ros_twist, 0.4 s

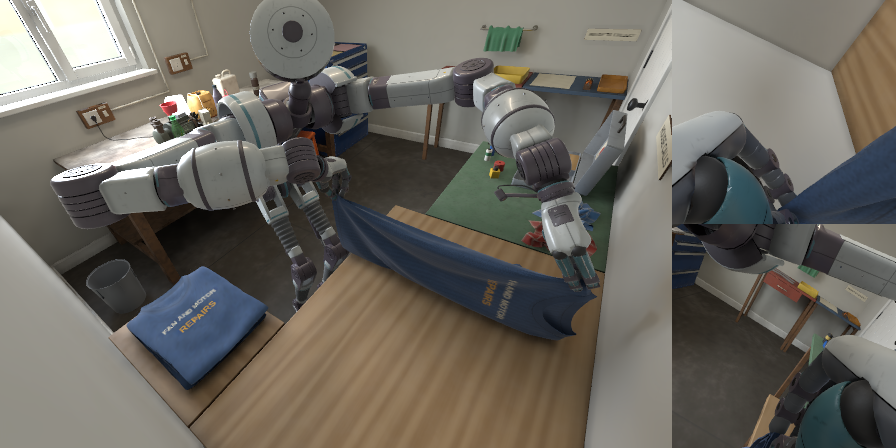R 423 -94 265, -10 18 -98, -28 94 20, 0, tips 22 51 151, 31 71 154, 6 70 153. L 1022 75 265, 53 17 -83, -53 83 -17, 0, tips 23 -52 151, 31 -72 154, 7 -67 153. Base. Camera 1077 -549 797, -64 44 -63, 61 78 -8

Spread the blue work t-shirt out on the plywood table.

right_twist: {linear: {x: 0.027, y: -0.091, z: -0.084}, angular: {x: -0.01, y: -0.02, z: -0.01}}
right_gripper: {position: 0.000}
right_thumb: {thumb_x: 0.000, thumb_y: 0.000, thumb_z: 0.000}
right_index: {index_x: 0.000, index_y: 0.000, index_z: 0.000}
right_middle: {middle_x: 0.000, middle_y: 0.000, middle_z: 0.000}
left_twist: {linear: {x: 0.026, y: -0.089, z: -0.086}, angular: {x: -0.03, y: 0.00, z: 0.00}}
left_gripper: {position: 0.000}
left_thumb: {thumb_x: 0.000, thumb_y: 0.000, thumb_z: 0.000}
left_index: {index_x: 0.000, index_y: 0.000, index_z: 0.000}
left_middle: {middle_x: 0.000, middle_y: 0.000, middle_z: 0.000}
cmd_vel: {linear: {x: 0.000, y: 0.000}, angular: {z: 0.000}}
